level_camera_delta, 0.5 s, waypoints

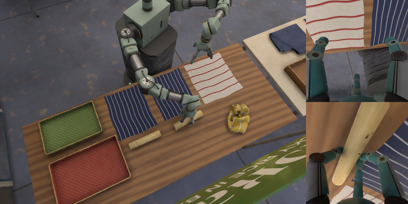R 241 1163 354, 4 99 -9, -41 10 91, 29, tips 0 -46 147, 12 8 142, 0 8 145. L 318 986 739, 0 100 0, -68 0 -73, 142, tips 0 82 147, 71 -41 147, -71 -41 147. Base. Camera 1203, 0 93 37, 100 -1 0

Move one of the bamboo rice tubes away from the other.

R426471660504500503485t500517497i494496497m507484492 L500500500 B500500500
